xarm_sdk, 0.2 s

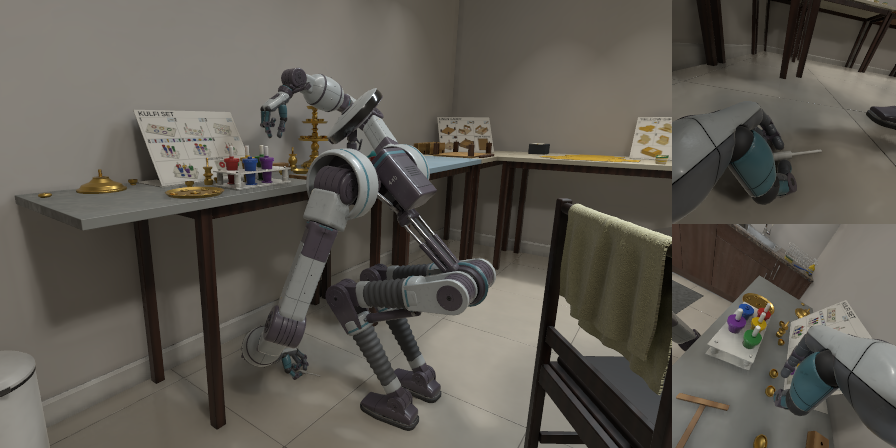R 615 46 1000, 0 0 -100, 20 98 0, 12, tips 21 35 153, 23 81 155, 9 54 92. L 424 101 1, -63 -24 -74, -28 96 -7, 10, tips 26 -36 133, 26 -80 136, 8 -54 93. Base. Camera -654 1268 1047, 60 -77 -24, -79 -61 0
right.set_servo_cartesian([614.6, 46.5, 999.6, 179.8, 0.1, 168.6])
right.set_gripper_position(82)
right.move_thumb(21.3, 35.4, 152.9)
right.move_index(23.0, 80.6, 155.0)
right.move_middle(8.9, 54.0, 92.5)
left.set_servo_cartesian([424.3, 100.9, 0.6, -174.9, -41.9, -167.0])
left.set_gripper_position(74)
left.move_thumb(26.0, -36.1, 132.8)
left.move_index(26.0, -79.7, 135.7)
left.move_middle(8.5, -54.0, 92.5)
base.move(0.0, 0.0, 0.0)

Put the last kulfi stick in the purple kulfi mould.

right.set_servo_cartesian([614.9, 46.6, 999.7, 179.8, 0.1, 168.6])
right.set_gripper_position(84)
right.move_thumb(21.1, 35.7, 152.9)
right.move_index(23.0, 81.2, 154.3)
right.move_middle(8.8, 54.1, 92.6)
left.set_servo_cartesian([422.2, 100.2, -1.4, -174.7, -41.9, -167.1])
left.set_gripper_position(39)
left.move_thumb(23.9, -39.1, 133.5)
left.move_index(26.6, -74.7, 135.2)
left.move_middle(8.5, -54.0, 92.7)
base.move(0.1, 0.1, 0.0)
